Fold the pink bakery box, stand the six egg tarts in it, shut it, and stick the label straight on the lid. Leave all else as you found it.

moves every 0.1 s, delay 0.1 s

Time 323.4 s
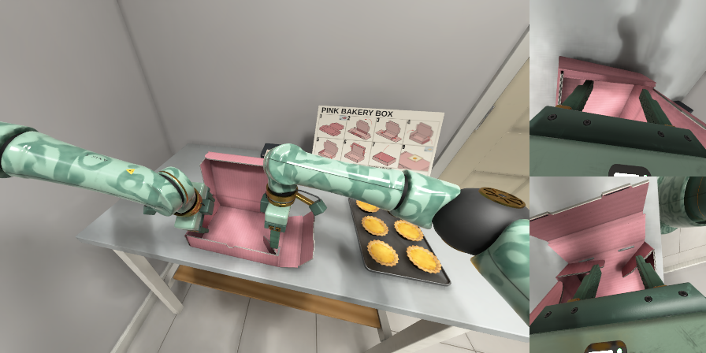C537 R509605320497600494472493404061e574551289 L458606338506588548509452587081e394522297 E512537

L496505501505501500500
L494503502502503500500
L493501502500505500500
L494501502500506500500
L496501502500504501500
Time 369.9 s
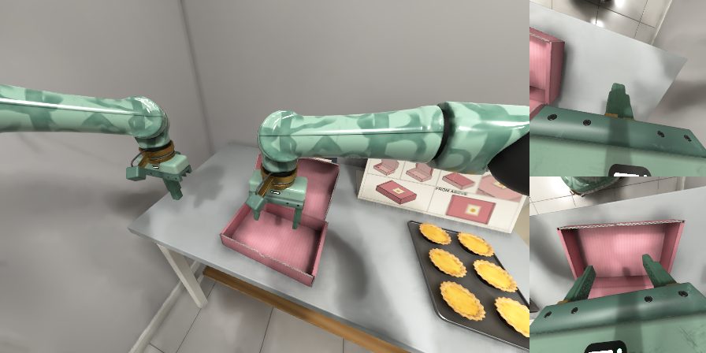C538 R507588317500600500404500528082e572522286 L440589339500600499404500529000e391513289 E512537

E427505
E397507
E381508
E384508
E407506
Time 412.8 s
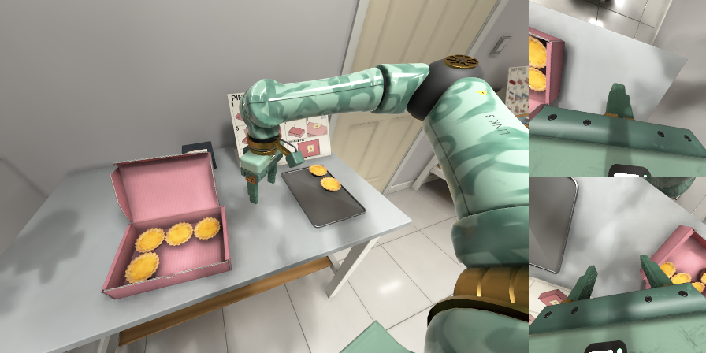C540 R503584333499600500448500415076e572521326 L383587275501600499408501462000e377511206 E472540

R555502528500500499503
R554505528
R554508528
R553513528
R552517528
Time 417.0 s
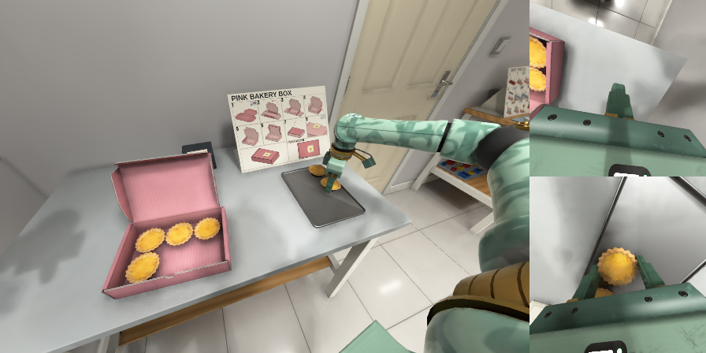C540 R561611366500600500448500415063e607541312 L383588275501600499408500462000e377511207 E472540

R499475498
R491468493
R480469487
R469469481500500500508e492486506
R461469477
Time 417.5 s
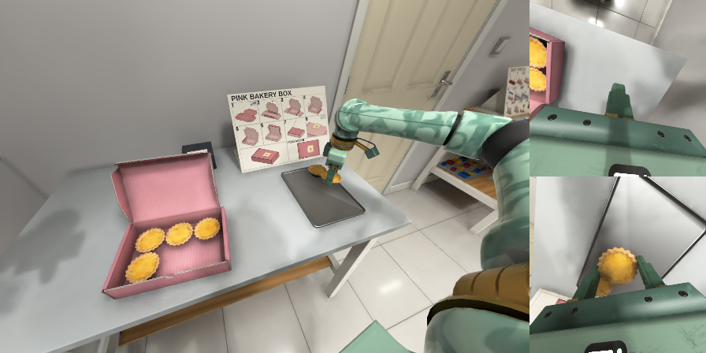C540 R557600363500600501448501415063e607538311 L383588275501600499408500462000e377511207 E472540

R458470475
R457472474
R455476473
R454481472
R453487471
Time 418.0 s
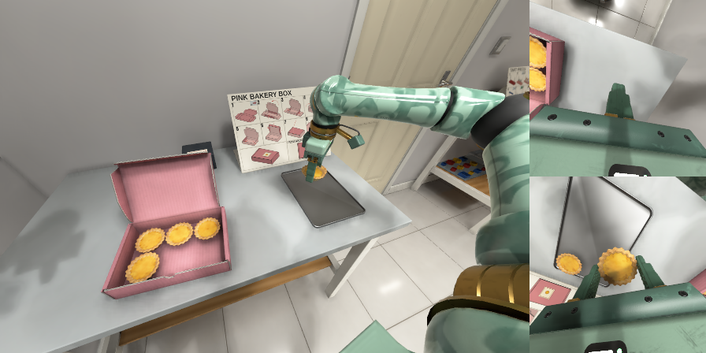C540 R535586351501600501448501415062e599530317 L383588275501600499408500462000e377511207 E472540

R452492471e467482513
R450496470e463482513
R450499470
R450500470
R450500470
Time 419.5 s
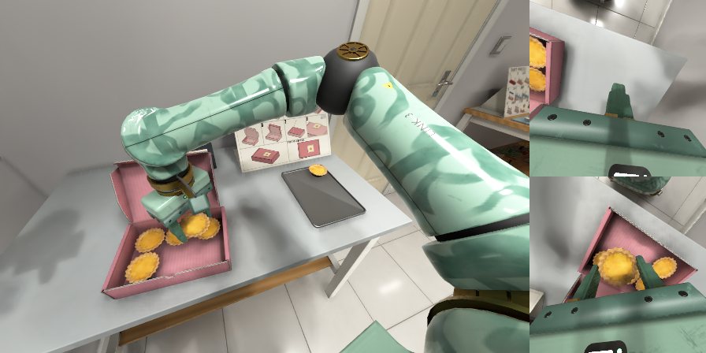C540 R460589306502600500448501415061e528517322 L383587275501600499408500462000e377511206 E472540

R472512483
R489504494
hold
hold
R500512500
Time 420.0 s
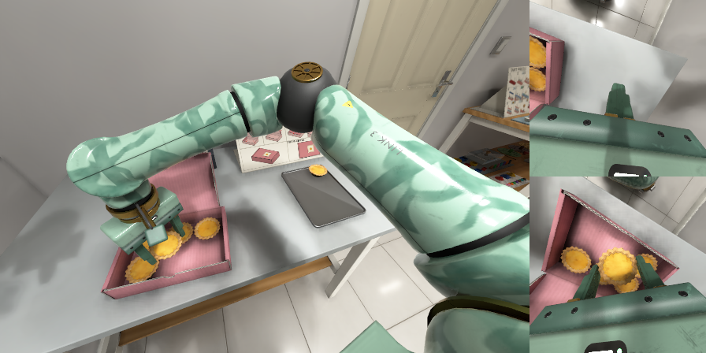C540 R447594299500600500448500415061e516522317 L383587275501600499408500462000e377511206 E472540

R500524500
R501528500
R501523500500499500500
R501520498
R501517498
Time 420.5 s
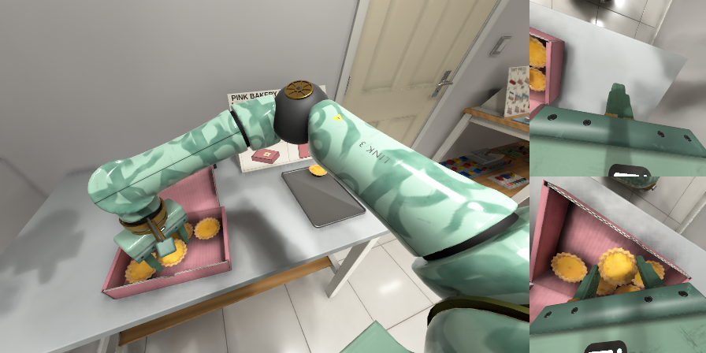C540 R448604299500600500448500415061e514528318 L383587275501600499408500462000e377511206 E472540

R501514498
R501512499
R500507499
R500502500500500500511
hold
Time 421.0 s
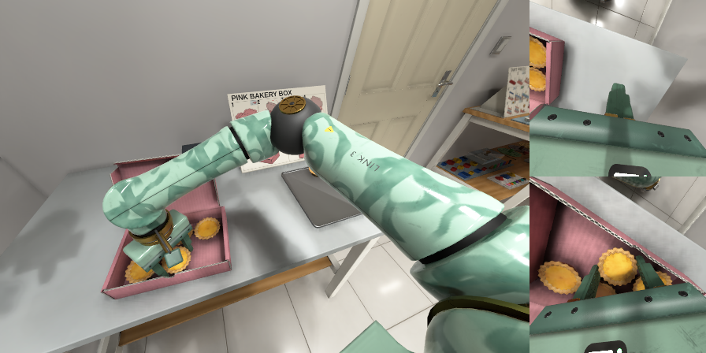C540 R448611298500600500448500414062e513532318 L383587275501600499408500462000e377511206 E472540

hold
hold
hold
hold
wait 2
R500489499
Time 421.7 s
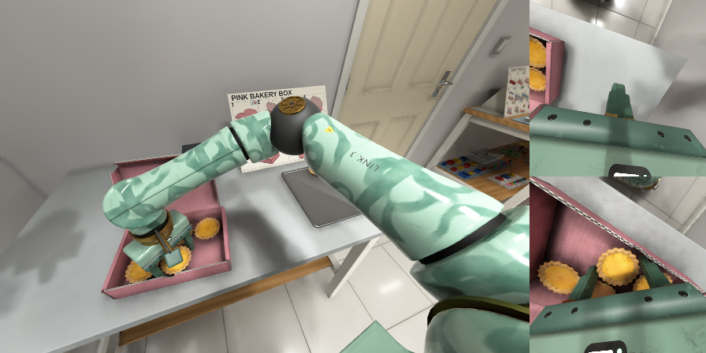C540 R448611299500600500448500414072e513532318 L383587275501600499408500462000e377511206 E472540

R501478500
R503465503500502500500
R509461508500504500500
R522468520500510500500
R537481531500516500503
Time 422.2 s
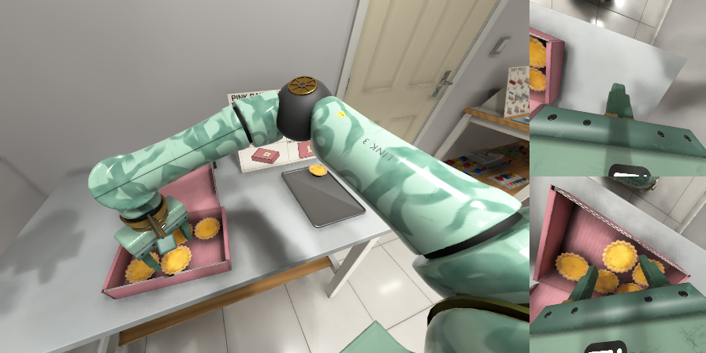C540 R449599300500600500446500416072e517524319 L383587275501600499408500462000e377511206 E472540

R545488537500519500500
R546490538500519500500
R546491537499520500500
R547494537499520499500
R547496538500520499500
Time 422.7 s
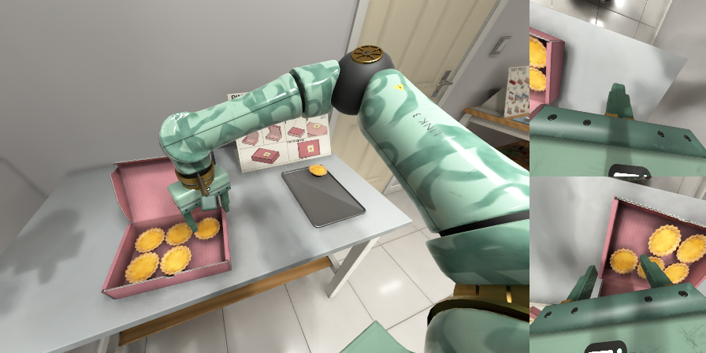C540 R470592318499600500423499437075e540517326 L383587275501600499408501462000e377511206 E472540

R547497539500520499500
R547499538500520500500
R546500538500519500500
R546500538500519499500
R546499538500520499503e535500494
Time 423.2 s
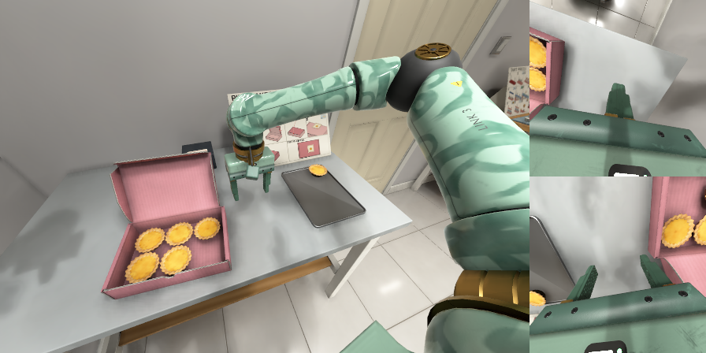C540 R494591337499600500405499467075e564517327 L383587275501600499408501462000e377511206 E472540

R547499537501520500500
R546499537501519500500
R546502537500519499500e528512495
R545503538500519499500e525516496
R545506537500520500500
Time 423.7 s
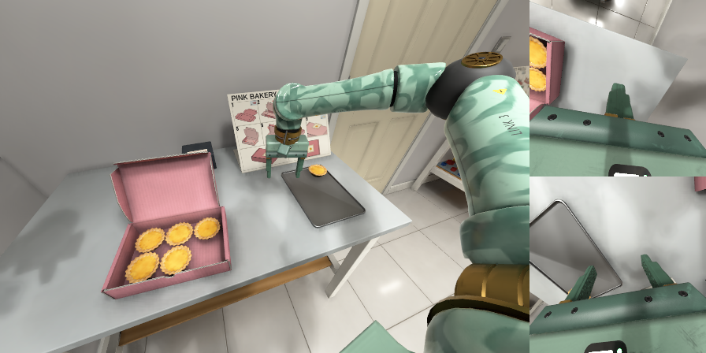C540 R518591357500600500400500502078e581520324 L383588275501600499408501462000e377511207 E472540

R545508537500520500500
R545511537501519499500
R545513536501519499500e508517500
R545514536501519500500
R542514534500518500500
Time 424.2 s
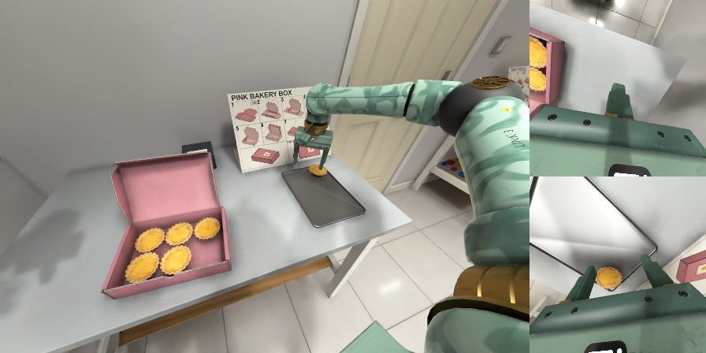C540 R541596376500600500407500536078e589528322 L383588275501600499408501462000e377511206 E472540

R526509522501512500500
R509503509
hold
hold
hold
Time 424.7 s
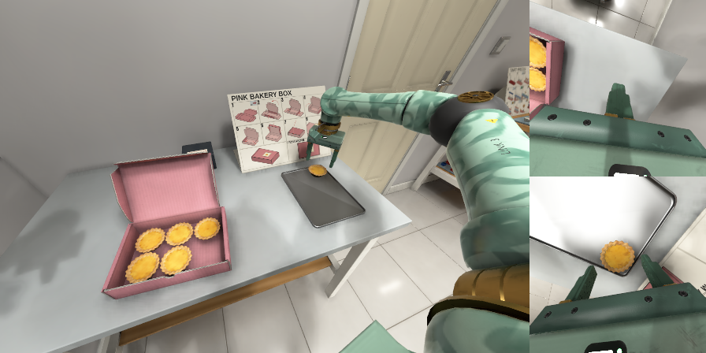C540 R553600386499600500415499552078e589532323 L383588275501600499408500462000e377511207 E472540

hold
hold
R499499499
hold
hold
hold
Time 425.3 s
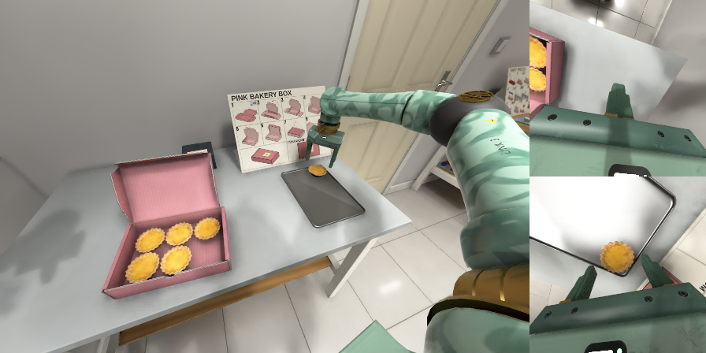C540 R553600386500600501415499552078e588532323 L383588275501600499408500462000e377511207 E472540

R501512500
R502524501500500500497
R502528501
R501522501500500500497
R500512500
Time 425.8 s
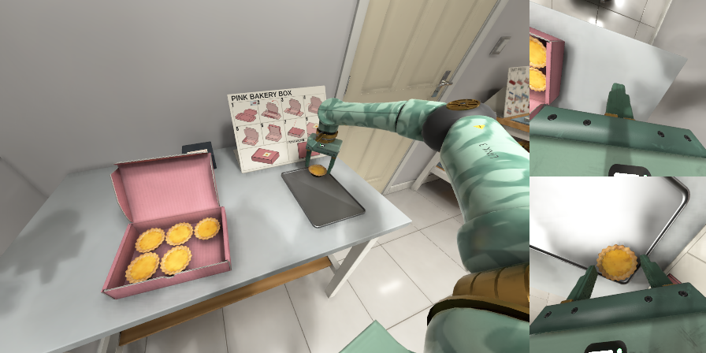C540 R553609386500600500415500552073e588536324 L383588275501600499408500462000e377511207 E472540

R500504499500500500497
hold
R500499499500500500497
hold
R500499500
hold
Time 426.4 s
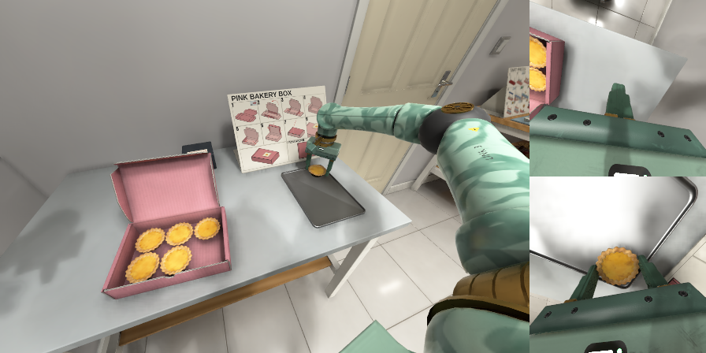C540 R553611386500600500415500552068e587537324 L383588275501600499408500462000e377511207 E472540

R500499500500500500497
R500499499500500500496
R500499499500500500508
hold
R500499500500500500508
hold
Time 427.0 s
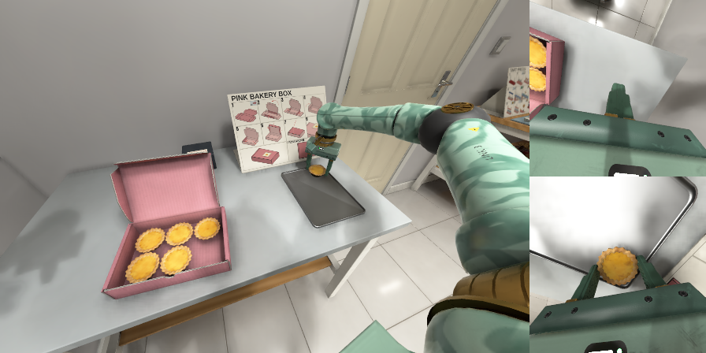C540 R553611386500600500415500552065e587537324 L383588275501600499408500462000e377511207 E472540

hold
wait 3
R501500499500500500508
R501497499
R500486499
R499473499
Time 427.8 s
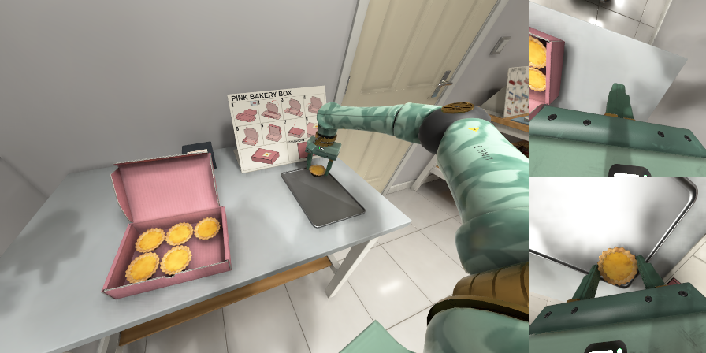C540 R553610386500600500415500552063e587537324 L383588275501600499408500462000e377511207 E472540

R496462495
R491458491e504479495
R484462484
R477470477
R467480468
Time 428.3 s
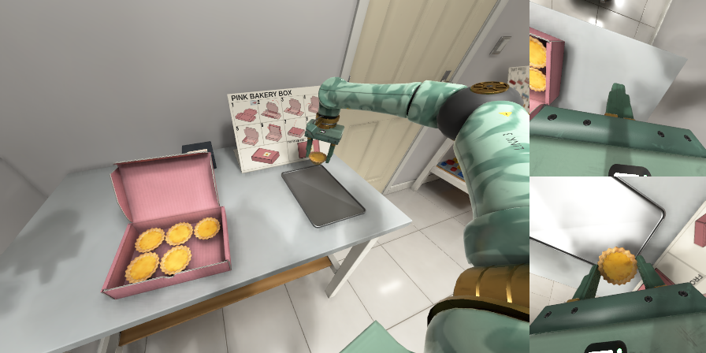C540 R548592381500600500415500552063e589529322 L383587275501600499408500462000e377511206 E472540

R458489460
R454495457
R454499457
R455500457e485488503
R455500457e480486504
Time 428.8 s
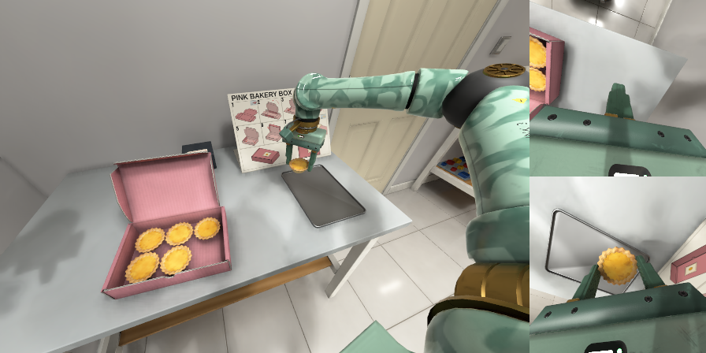C540 R527588361500600500415500552062e587523322 L383587275501600499408500462000e377511206 E472540

R455499457e475486505
R455500458e471486505
R455500458e468488505
R455500458e464488504
R455500457
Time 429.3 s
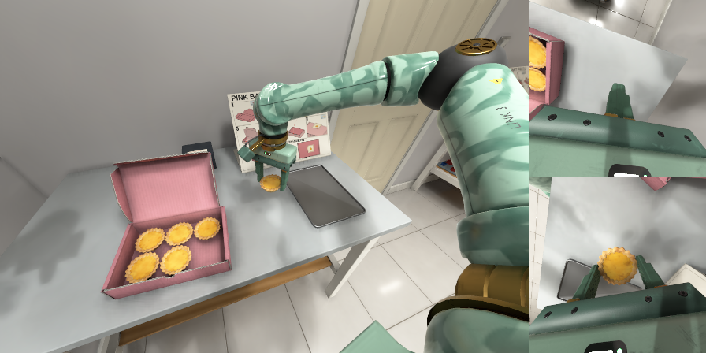C540 R503588340501600500415500552062e574516324 L383588275501600499408500462000e377511207 E472540

R455500457
R455500458
R455500457
R453502455
R451505453
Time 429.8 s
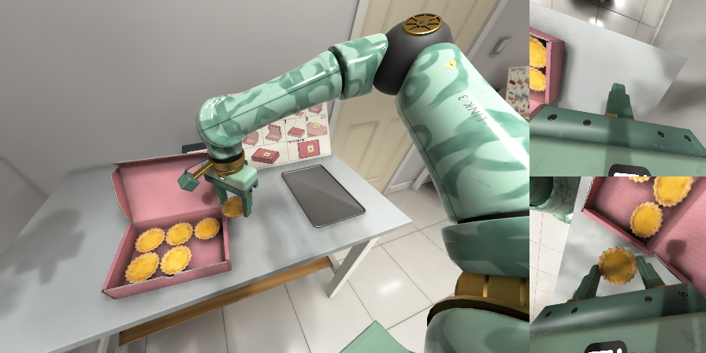C540 R480588318501600500415501552062e551510324 L383588275501600499408500462000e377511207 E472540

R457512460
R468518470
R482514483
hold
R499501499
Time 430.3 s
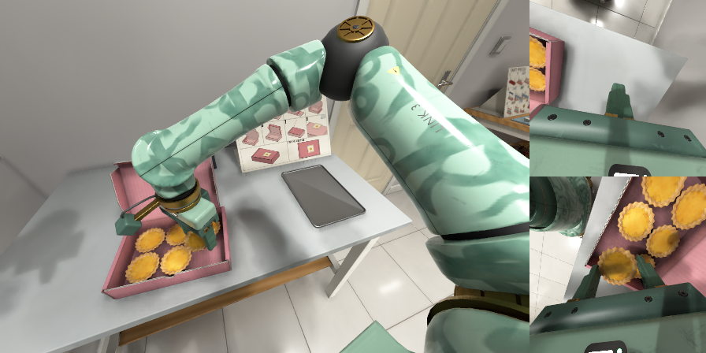C540 R464594303501600500415501552062e529510319 L383588275501600499408500462000e377511207 E472540

hold
R500502500
R501511500
R502522500
R502526500
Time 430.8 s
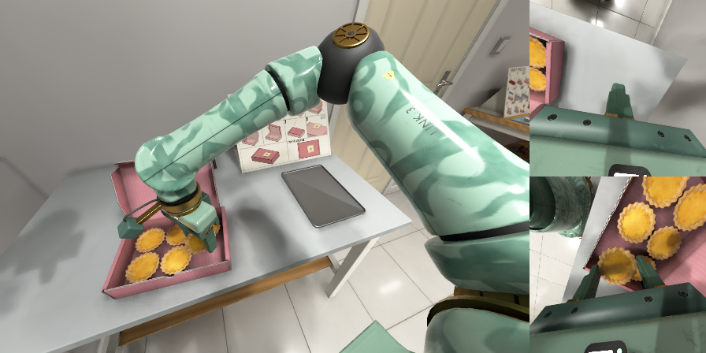C540 R464597303500600500415500552062e528512320 L383588275501600499408500462000e377511207 E472540

R502524500
R502521498
R502518498
R502515498
R501511499
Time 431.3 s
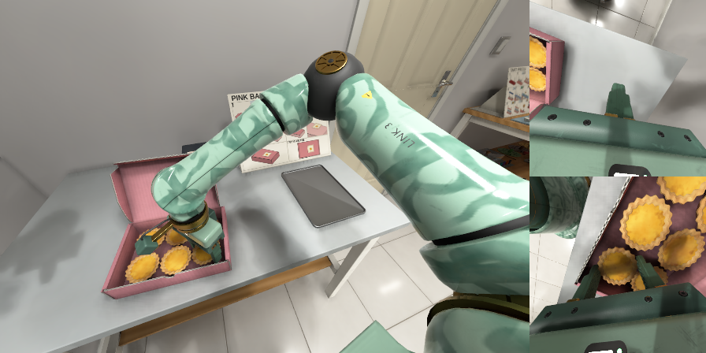C540 R465609303500600500415500552062e526519321 L383588275501600499408500462000e377511207 E472540

R501507499
R501502500501500500510
hold
R500500500500500500500
hold
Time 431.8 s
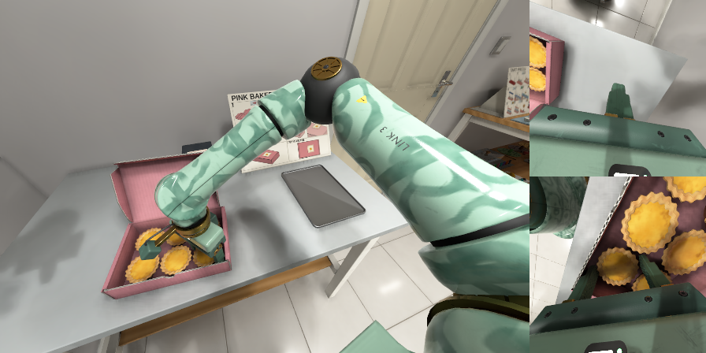C540 R465612303500600500415500552072e525520322 L383588275501600499408500462000e377511207 E472540

R500499500
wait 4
R502499500
hold
hold
hold
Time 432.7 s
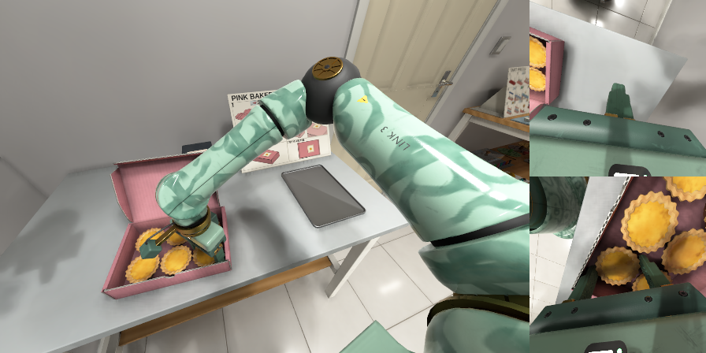C540 R465612303500600500415500552072e526520322 L383588275501600499408500462000e377511207 E472540

R500491499
R500480499
R499466501500499500500
R497458502500496500500
R497456505502485498500
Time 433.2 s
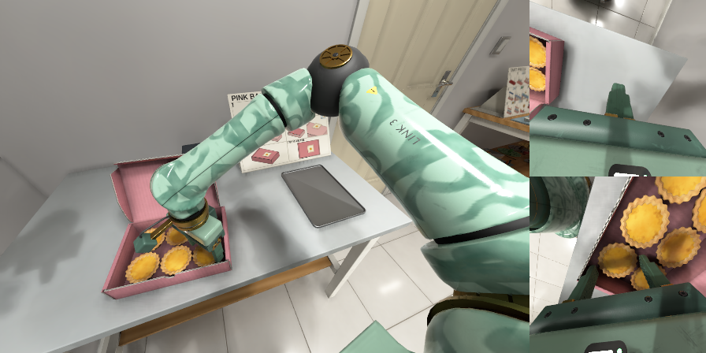C540 R465604303500600500414500552072e527516321 L383588275501600499408500462000e377511207 E472540

R498458507503472495500
R498460509504466494500
R497461509504465494500
R498460509505464494500
R498460509505464494497
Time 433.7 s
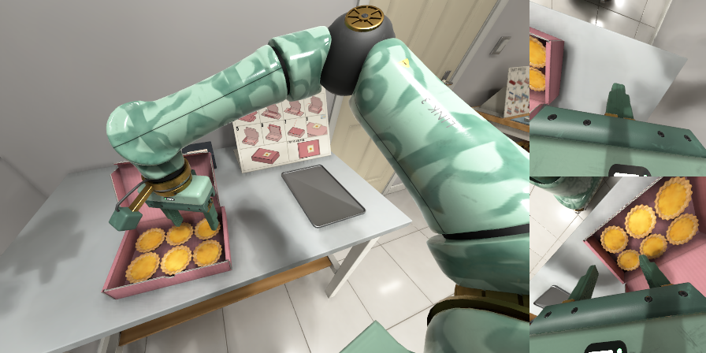C540 R464583307505600506401505509072e529508318 L383588275501600499408500462000e377511207 E472540

R497460510505464494500
R496460512504465494500e499496497
R495463514504465494500
R493469517504465494500
R492476521505465494500
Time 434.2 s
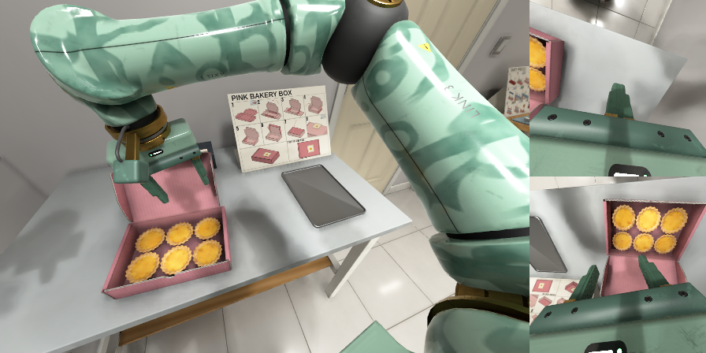C540 R462562313507598518416516448069e529504316 L383587275501600499408500462000e377511206 E472540

R490483524505464494500
R488491530505464494500
R485497535505464494500
R484503536505465495500
R485507534504465495500
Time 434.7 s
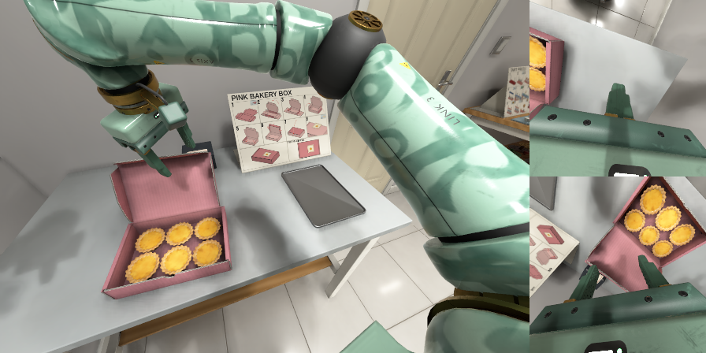C540 R456554327502596529466528410069e526511318 L383587275501600499408500462000e377511206 E472540

R486513532505465495500
R487516529505467495500e494537508
R492512518503478497500e495526505
Re499513503
R500500500
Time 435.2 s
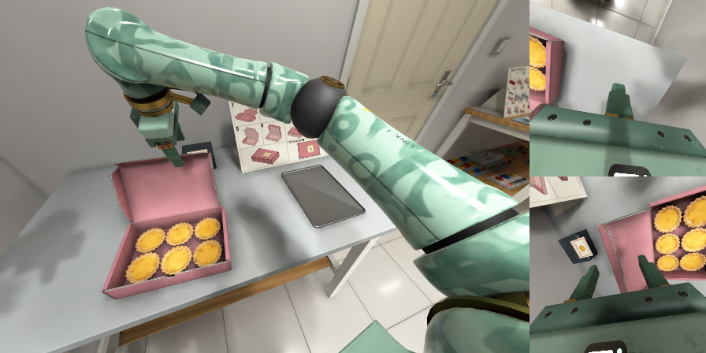C540 R449560342493594532521533408069e523527322 L383588275501600499408500462000e377511206 E472540

hold
R499501500
R497517504
R495533510
R493542512
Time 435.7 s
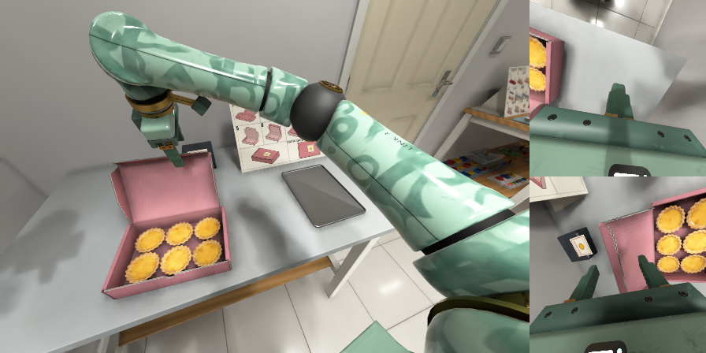C540 R448562343492594533522534409069e523530323 L383587275501600499408500462000e377511206 E472540

R494538508
R500522490
R507504471
R511494458
R512493453500499500497
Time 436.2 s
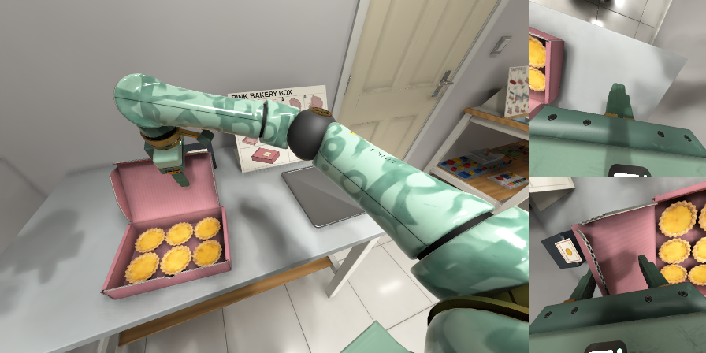C540 R447576341492594533522534409070e523538324 L383587275501600499408500462000e377511206 E472540

R512497452
R512500453499500499500
R512504452497500498500
R512508452493500498505
R512514453484500496500e497504499
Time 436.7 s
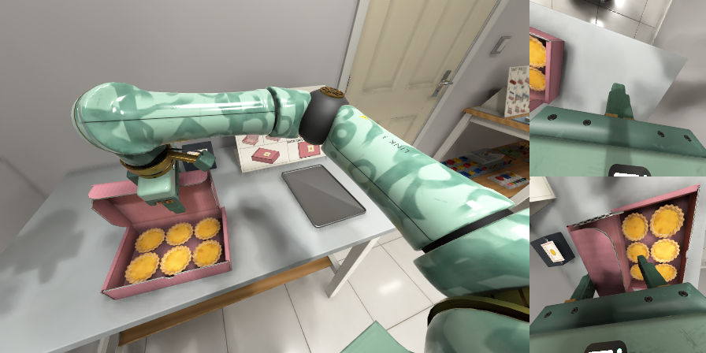C540 R453575317492594533523534409067e526530324 L383587275501600499408500462000e377511206 E472540

R512518456478500494500e498515501
R510522463480500495500
R507525472489500497496
R505525481498500499500
R503523487504500501500
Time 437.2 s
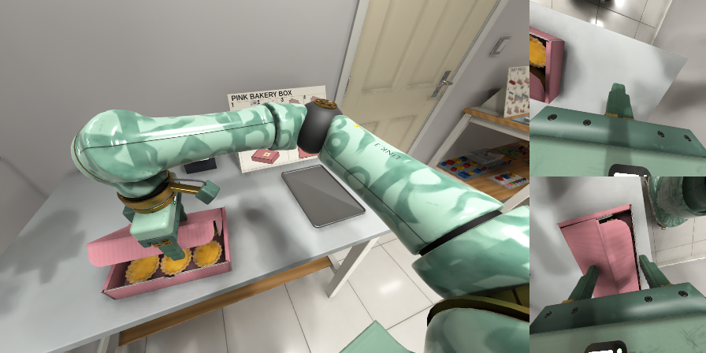C540 R458585297498600507524507403069e525536325 L383588275501600499408500462000e377511207 E472540

R502514493504500501500
R501505498
hold
hold
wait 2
R500502500503501501489
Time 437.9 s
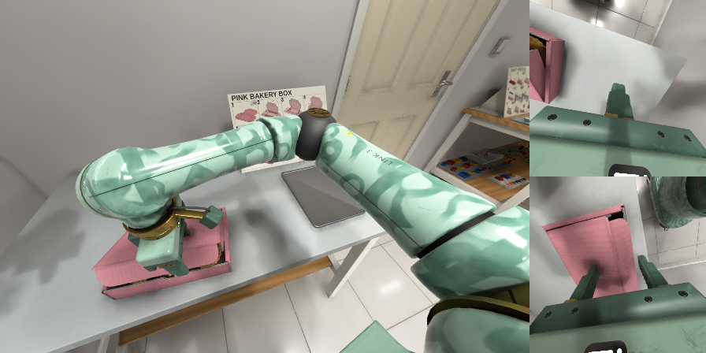C540 R459592294497599511524512404068e523539324 L383588275501600499408500462000e377511207 E472540

R499505501507501502478
R499506501514501503500
R499505502520501505488
R499503502519500505500e488489493
R500502502514500504496
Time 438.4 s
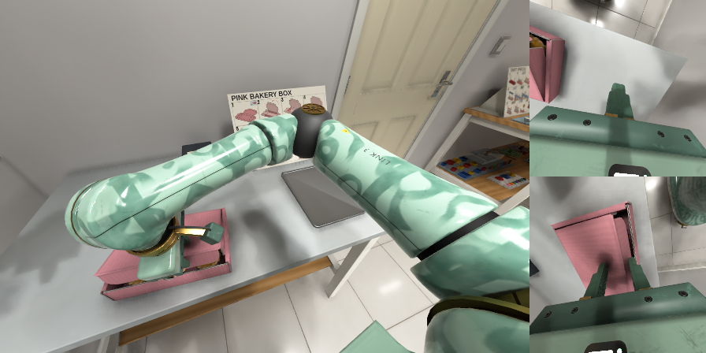C540 R458594295493595530521530407036e520536322 L383588275501600499408500462000e377511207 E472540

R501505500509500502500
R501508498
R501508497495500498500
R501506496485500496505
R502504497479500495500e516522510
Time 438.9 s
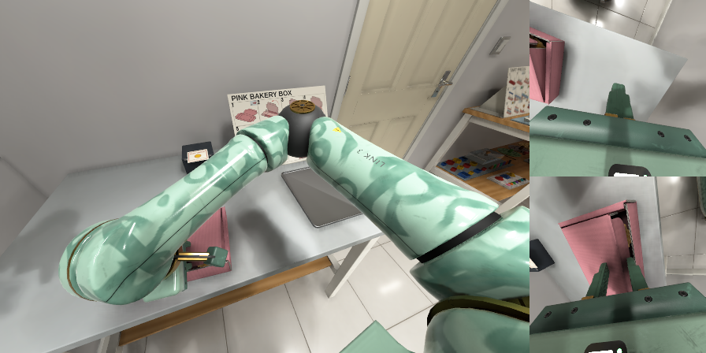C540 R459597295491591541521542412032e517535321 L383588275501600499408500462000e377511207 E472540

R502504496478500495507e516524509
R502507495475500494500e514525507
R501508495473500494500e513525505
R501510496476500495500e510525503
R501510498481500496500
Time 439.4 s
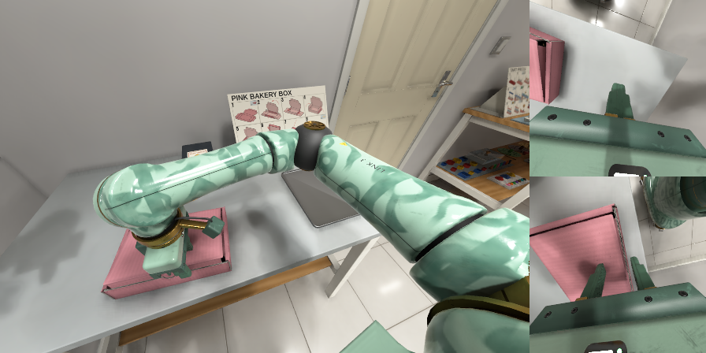C540 R459599292500600501523501403045e524547324 L383588275501600499408500462000e377511207 E472540

R501507498489500497500
R501503499
hold
hold
R501479499
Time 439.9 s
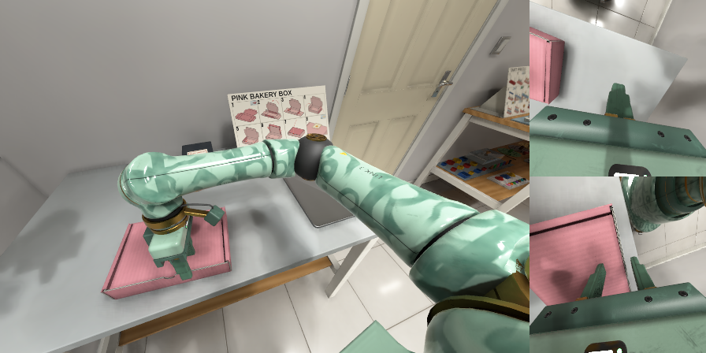C540 R459602292504599484522483404045e526552325 L383588275501600499408500462000e377511207 E472540

R501461498
R501466499
hold
hold
R500500500
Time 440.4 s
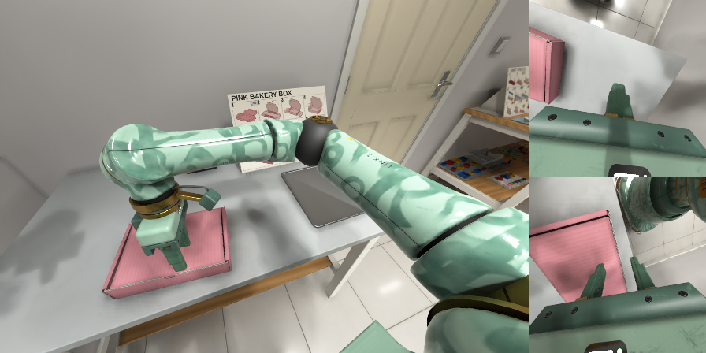C540 R459591292504599484522483404044e525543325 L383588275501600499408500462000e377511207 E472540

hold
R500499499 B501500497
B504500493
B508500488
B511500483
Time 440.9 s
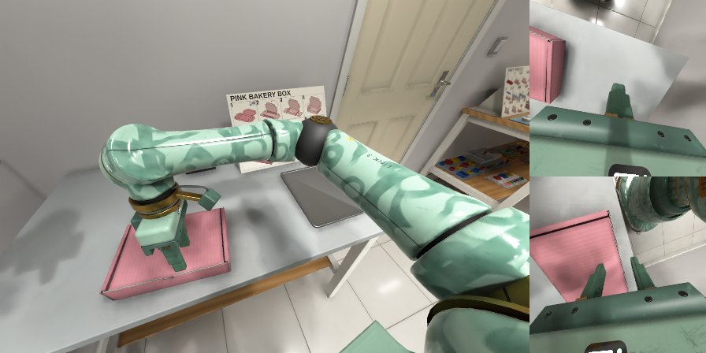C540 R459591292504599484522483404044e525543325 L383588275501600499408501462000e377511207 E472540

B513500477
B516500473
B518500469
B520500466
B522500463
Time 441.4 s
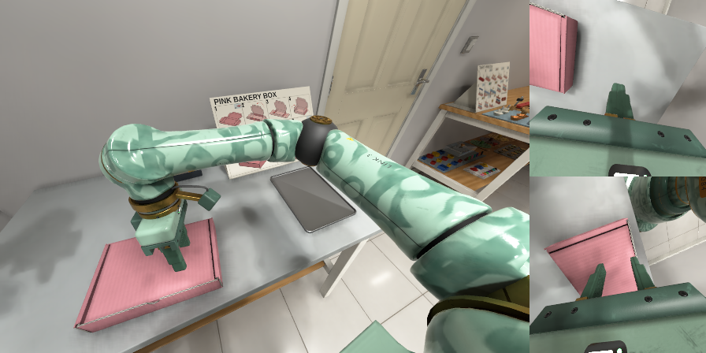C540 R459591292504599484522483404044e525543325 L383588275501600499408500462000e377511207 E472540

B523500461
B524500459
B524499459
B524499459
B524500460
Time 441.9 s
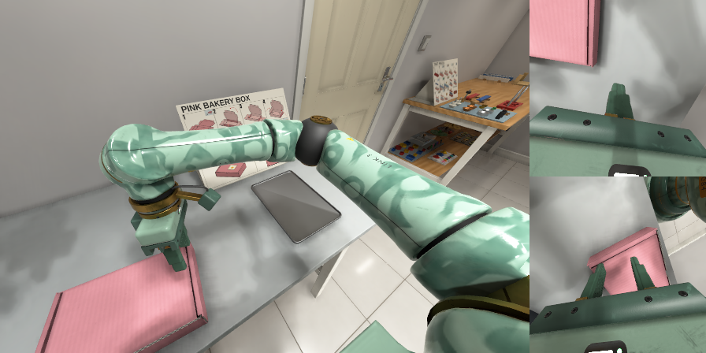C540 R459591292504599484522483404044e525543325 L383588275501600499408500462000e377511207 E472540

B523500461
B522500463
B520500466
B518500469
B515500474
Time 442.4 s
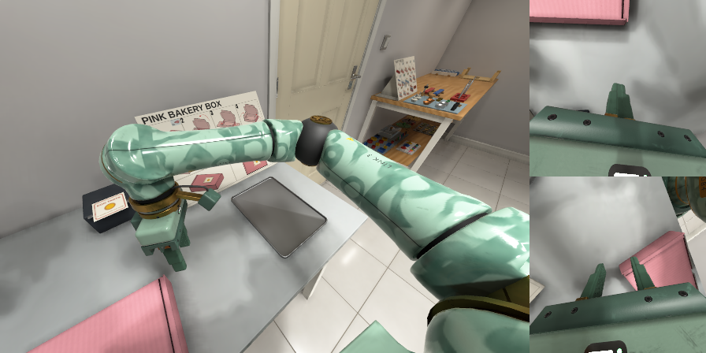C540 R459591292504599484522483404044e525543325 L383588275501600499408500462000e377511206 E472540

B513500478
B510500483
B507500488
B504500493
hold
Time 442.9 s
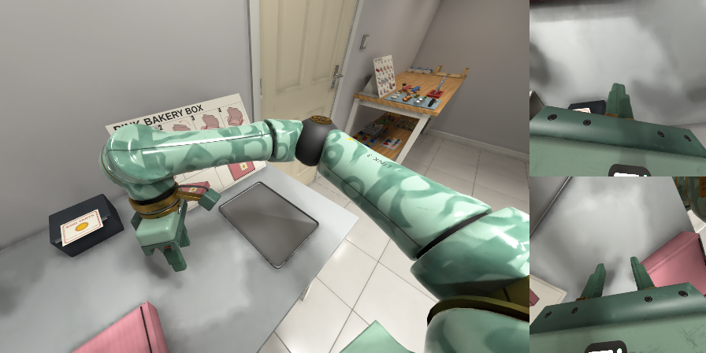C540 R459591292504599484522483404044e525543325 L383588275501600499408500462000e377511206 E472540

hold
hold
E506500
E525500
E555500
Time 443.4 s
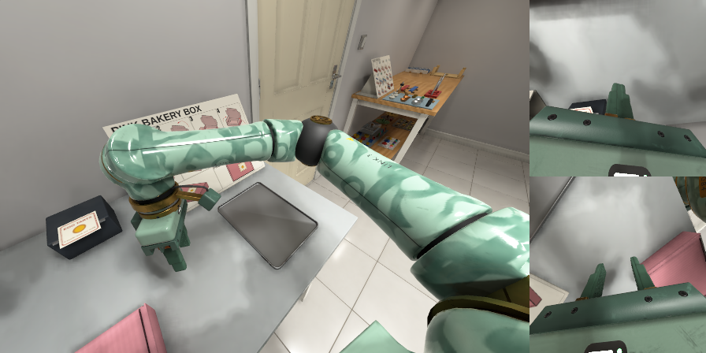C540 R460591292504599484522483404044e526543325 L383588276501600499407500462000e377511207 E472540

E589500
E619500
E641500
E650500
E647501
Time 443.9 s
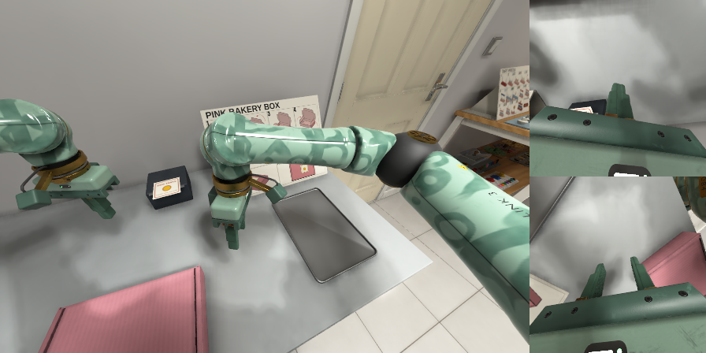C540 R491591303496599484478483404044e565543304 L415588322500600499400500506000e380511263 E498540

E630501
E603501
E567500
hold
hold
